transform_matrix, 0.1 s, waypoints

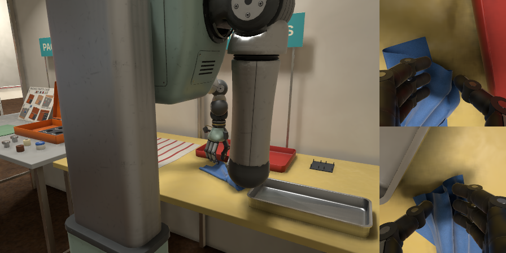R 439 -66 840, 0 0 -100, -65 76 0, 26, tips 0 -22 145, 23 21 147, 0 21 146, -23 21 147. L 572 101 843, 0 1 -100, 93 -37 0, 30, tips 0 24 144, 23 -24 146, 0 -24 146, -23 -24 146. Base. Camera -464 -424 1281, 81 53 -24, 54 -84 -2
right matrix: -0.761 -0.649 0.002 0.439 -0.649 0.761 -0.003 -0.066 0.000 -0.003 -1.000 0.840; gripper: 0.026; thumb: 0.000 -0.022 0.145; index: 0.023 0.021 0.147; middle: 0.000 0.021 0.146; ring: -0.023 0.021 0.147
left matrix: 0.372 0.928 0.003 0.572 0.928 -0.372 0.008 0.101 0.008 0.000 -1.000 0.843; gripper: 0.030; thumb: 0.000 0.024 0.144; index: 0.023 -0.024 0.146; middle: 0.000 -0.024 0.146; ring: -0.023 -0.024 0.146
base: 0.000 0.000 0.000

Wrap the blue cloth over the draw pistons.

right matrix: -0.753 -0.658 0.003 0.440 -0.658 0.753 -0.001 -0.066 -0.001 -0.003 -1.000 0.832; gripper: 0.025; ring: -0.023 0.021 0.146
left matrix: 0.377 0.926 0.003 0.573 0.926 -0.377 0.006 0.101 0.007 0.000 -1.000 0.834; gripper: 0.029; thumb: 0.000 0.025 0.144; ring: -0.023 -0.025 0.147
